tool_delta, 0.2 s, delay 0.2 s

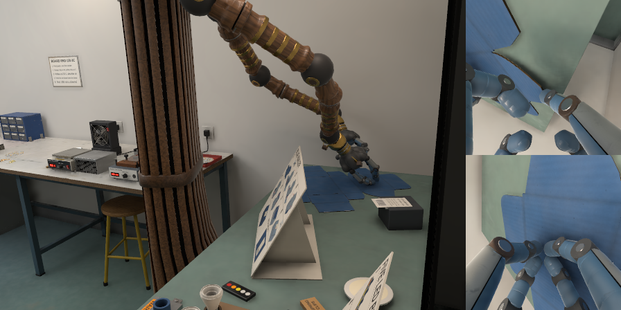R 573 603 1646, 67 74 1, -54 48 69, 11, tips 0 -16 179, 15 0 178, 1 14 178, -16 0 179. L 569 598 1849, 30 79 -53, -39 61 69, 21, tips 0 6 181, 34 0 132, 0 -35 132, -34 0 132. Base. Camera 629, -1 27 96, 100 5 0

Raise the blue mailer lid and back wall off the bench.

R506506506500500500516t500500499i516508507m508517507r501500500 L510471489501501500490t500491496i500500500m500500500r500500500 B500500500
